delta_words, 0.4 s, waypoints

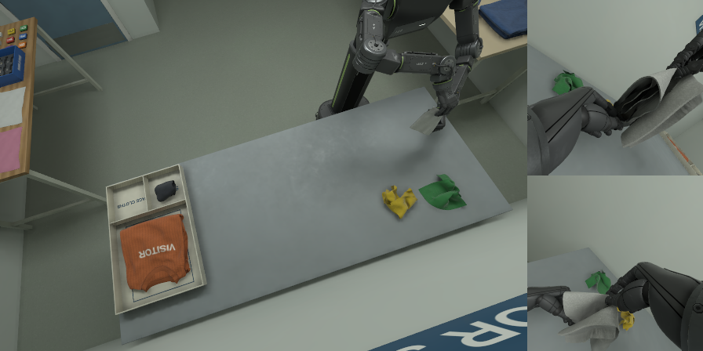R 704 910 612, 8 98 -16, 46 -17 -87, 0, tips 15 36 105, 19 46 107, 3 38 105, -10 38 102, -23 40 92. L 710 1032 617, -95 4 -30, -30 0 95, 0, tips 12 -38 105, 18 -43 106, 3 -41 106, -11 -39 102, -23 -40 92. Base. Camera 1187, -6 93 35, 100 7 0

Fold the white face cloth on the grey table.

R right 0 tipaway 0t504542470i496471484m503487492r500500500l500500500 L right 43 up 9 away 13 tipaway 1 tipright 3t508457470i496527484m502514492r500500500l500500500 B500500500
